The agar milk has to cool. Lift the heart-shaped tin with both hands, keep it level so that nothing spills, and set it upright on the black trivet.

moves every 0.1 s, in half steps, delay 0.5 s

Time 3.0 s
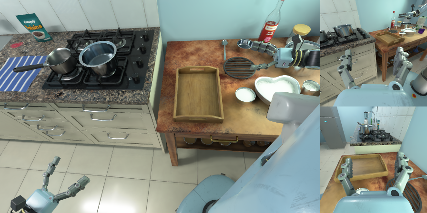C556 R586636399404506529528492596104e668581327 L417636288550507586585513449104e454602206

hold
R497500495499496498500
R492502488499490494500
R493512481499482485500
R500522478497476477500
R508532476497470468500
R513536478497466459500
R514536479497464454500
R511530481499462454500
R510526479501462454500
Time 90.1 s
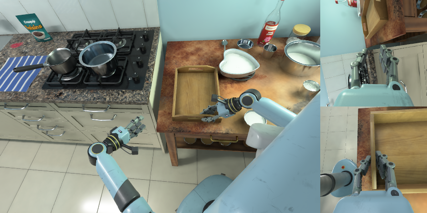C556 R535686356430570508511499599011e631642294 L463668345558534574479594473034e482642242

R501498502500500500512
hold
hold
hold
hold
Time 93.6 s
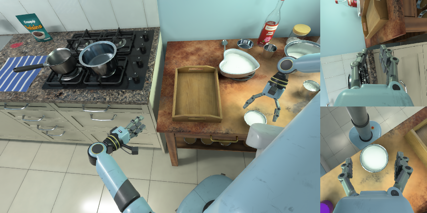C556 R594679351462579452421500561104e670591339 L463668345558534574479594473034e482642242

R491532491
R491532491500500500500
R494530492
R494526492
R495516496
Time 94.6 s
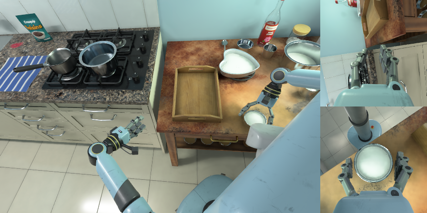C556 R591691348462579452421500561104e665612325 L463668345558534574479594473034e482642242

hold
R500500500500500500492
hold
hold
hold
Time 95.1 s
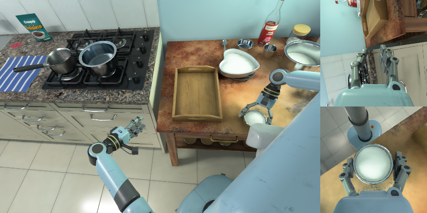C556 R591691348462579452421500561095e664613325 L463668345558534574479594473034e482642242

hold
hold
hold
hold
hold
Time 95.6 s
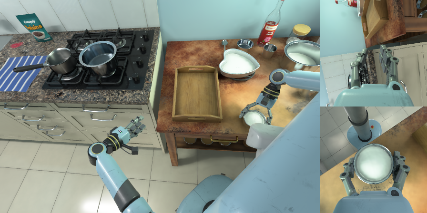C556 R591691348462579452421500561093e664613325 L463668345558534574479594473034e482642242

hold
hold
hold
hold
hold
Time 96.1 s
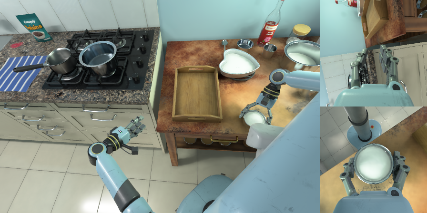C556 R591691348462579452421500561093e664613325 L463668345558534574479594473034e482642242

R502496499
R500494500
R498488505500502500500
R497486513500504500500
R497488524500510500500
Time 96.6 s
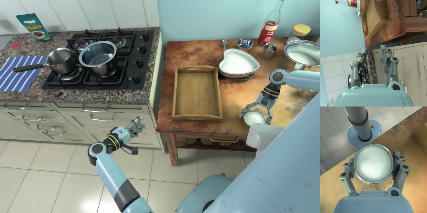C556 R591691348462579452421500561093e664613325 L463668345558534574479594473034e482642242

R496492536500514500500
R494494546500518500500
R493496553502520499500
R492498558503522501500
R494498564501524502500
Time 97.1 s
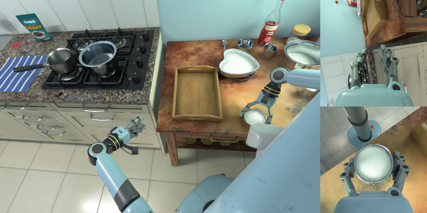C556 R591690349462579452422500563093e665611326 L463668345558534574479594473034e482642242

R497498564500526500500
R498498566502526499500
R500498561502524499500
R501500555500522500500
R502500548502518499500
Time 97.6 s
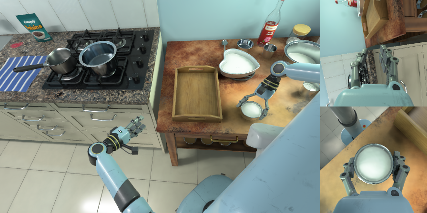C556 R589689362454579459433500574093e663611331 L463668345558534574479594473034e482642242

R502502539502516499500
R501506529502512499500
R499510516501508502500
R499510507
R501508502
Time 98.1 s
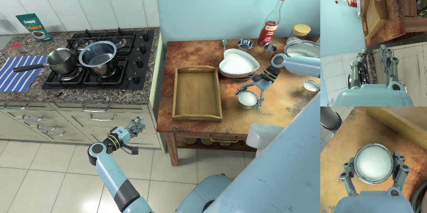C556 R589689378447579469451500587093e660612335 L463668345558534574479594473034e482642242

hold
hold
hold
hold
R500500500500500500510
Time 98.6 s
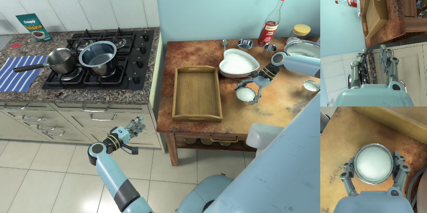C556 R589691385444579475459500591093e658614335 L463668345558534574479594473034e482642242

hold
hold
hold
hold
hold
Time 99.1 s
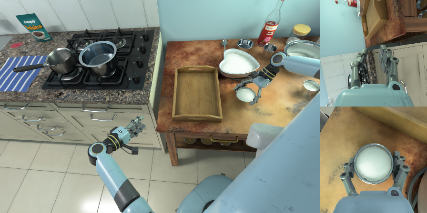C556 R589691385444579475459500591093e657615335 L463668345558534574479594473034e482642242

R502498499
R503490501
R505482502
R508476503
R509474504
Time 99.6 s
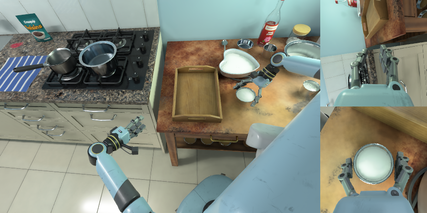C556 R589692385444579475459500591104e657615335 L463668345558534574479594473034e482642242

R509472504
R508472503
R507468501
R504464500
R501458497
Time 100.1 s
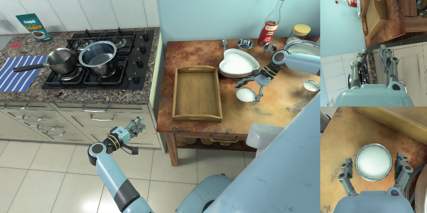C556 R590688385444579475459500591104e659612336 L463668345558534574479594473034e482642242

R497454495
R493450490500500500500
R490446485
R486452485e478348579
R488474490e468392564
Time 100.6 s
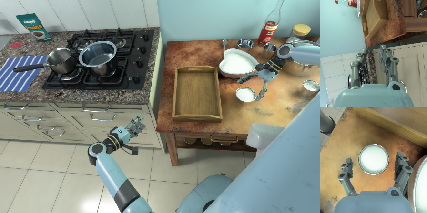C556 R592681386444579475459500591104e664601340 L463668345558534574479594473034e482642242

Re481458528
hold
hold
hold
hold
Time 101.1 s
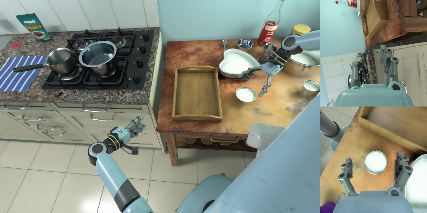C556 R590668383444579476459500591104e666573353 L463668345558534574479594473034e482642242

hold
hold
hold
hold
hold
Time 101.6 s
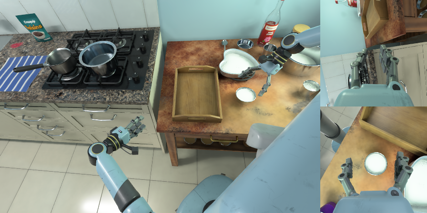C556 R590667383444579475459500591104e663568356 L463668345558534574479594473034e482642242

hold
hold
hold
hold
hold
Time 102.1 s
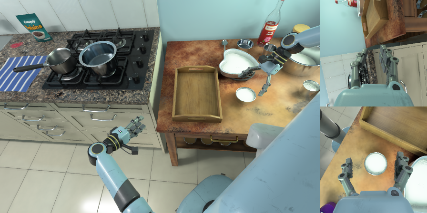C556 R590667383444579475459500591104e663568356 L463668345558534574479594473034e482642242

hold
hold
hold
hold
hold
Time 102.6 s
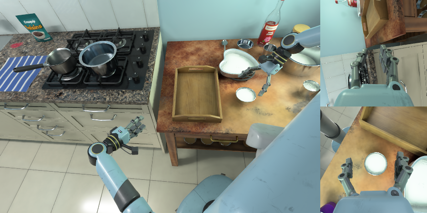C556 R590667383444579475459500591104e663568356 L463668345558534574479594473034e482642242

hold
hold
hold
hold
hold
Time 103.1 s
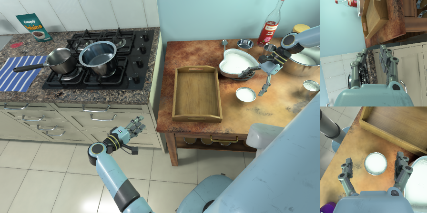C556 R590667383444579475459500591104e663568356 L463668345558534574479594473034e482642242

done
